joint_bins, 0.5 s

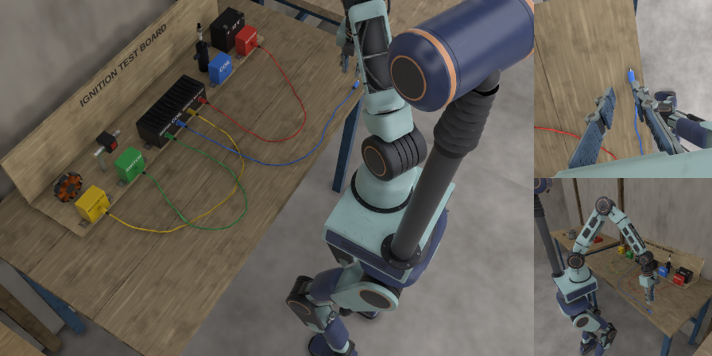R joints 26 32 -32 115 22 29 13, 303 -402 907, 2 -19 -98, -100 -10 -1, 30. Torso joints 362. Base. Camera -104 743 2078, 29 -47 -83, -85 -53 0

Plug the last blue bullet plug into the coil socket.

145 142 131 120 139 125 129 55 128 128 128 128
